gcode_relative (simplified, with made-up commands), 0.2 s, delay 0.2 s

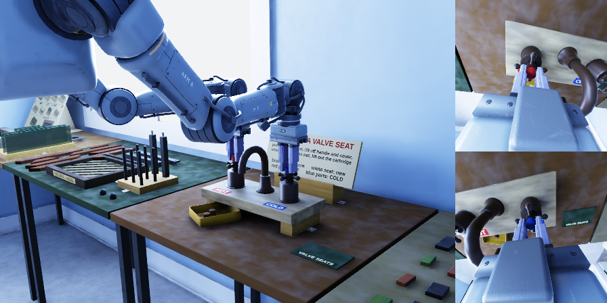R 642 -115 168, 0 0 -100, 1 -100 0, 21. L 642 95 167, 0 0 -100, 0 -100 0, 21. Base. Camera -298 -852 496, 67 70 -23, 72 -70 -4

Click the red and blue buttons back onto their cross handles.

T1 G91 G1 X0.0 Y0.0 Z0.0 A0.0 B0.0 C0.0 S34.0
T2 G91 G1 X0.0 Y0.0 Z0.0 A0.0 B0.0 C0.0 S34.0
